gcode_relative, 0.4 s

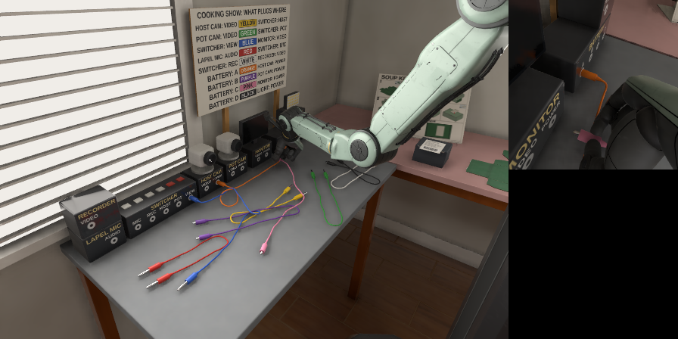R 648 -333 21, 38 14 -91, -13 -97 -20, 0, tips 23 43 128, 24 68 131, 8 55 76, -13 52 67. Base. Camera 115 727 635, 46 -75 -48, -85 -52 1

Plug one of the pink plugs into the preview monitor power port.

G91 G1 X19.7 Y-4.9 Z0.5 A0.3 B-0.5 C0.3 S0.5
M100 (thumb) -1.5 -8.1 5.6
M100 (index) -2.5 7.4 5.5
M100 (middle) 0.0 0.7 -1.2
M100 (ring) 0.0 1.2 -1.2
